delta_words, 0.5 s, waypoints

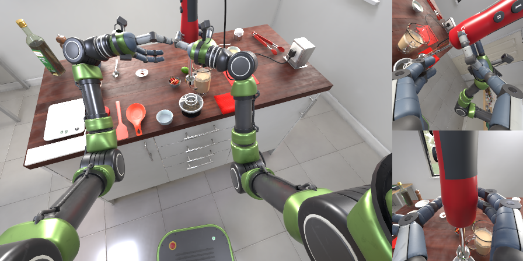R -25 315 599, -40 2 92, 92 -1 40, 50, tips 0 -30 144, 12 37 147, -12 36 147. L -103 329 529, 88 31 35, 45 -78 -44, 80, tips 0 49 146, 12 -48 147, -12 -48 147. Base. Head -9 56. Camera 696, 0 83 55, 100 0 0

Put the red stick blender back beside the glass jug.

R right 52 up 12 away 114 cw 27 tipleft 1 close 15t500523493i500476496m500478495 L near 1 open 1t500500500i500499499m500500500 B500500500
